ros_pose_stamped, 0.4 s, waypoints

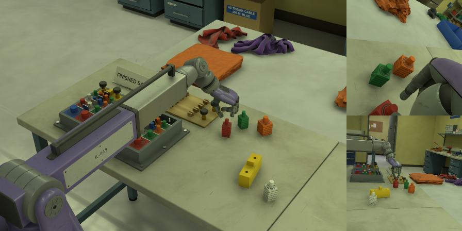R 801 236 95, 0 0 -100, 88 -48 0, 7, tips 15 29 122, 15 67 123, 6 36 86, -8 31 78, -18 32 70. Base. Camera -58 -935 1115, 39 72 -58, 87 -50 -3
pose: {position: {x: 0.8012, y: 0.2359, z: 0.0946}, orientation: {x: 0.861, y: 0.509, z: -0.001, w: 0.000}}
gripper: {position: 0.0074}
thumb: {thumb_x: 0.0151, thumb_y: 0.0290, thumb_z: 0.1216}
index: {index_x: 0.0151, index_y: 0.0669, index_z: 0.1225}
middle: {middle_x: 0.0060, middle_y: 0.0360, middle_z: 0.0864}
ring: {ring_x: -0.0083, ring_y: 0.0309, ring_z: 0.0782}
little: {little_x: -0.0182, little_y: 0.0323, little_z: 0.0702}
base: {forward: 0.0000, left: 0.0000, turn_left: 0.000}

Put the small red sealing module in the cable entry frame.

pose: {position: {x: 0.8005, y: 0.2361, z: 0.0715}, orientation: {x: 0.861, y: 0.509, z: 0.000, w: 0.000}}
gripper: {position: 0.0072}
thumb: {thumb_x: 0.0153, thumb_y: 0.0296, thumb_z: 0.1217}
index: {index_x: 0.0156, index_y: 0.0672, index_z: 0.1225}
middle: {middle_x: 0.0060, middle_y: 0.0360, middle_z: 0.0860}
ring: {ring_x: -0.0083, ring_y: 0.0308, ring_z: 0.0778}
little: {little_x: -0.0178, little_y: 0.0327, little_z: 0.0703}
base: {forward: 0.0001, left: 0.0000, turn_left: 0.000}
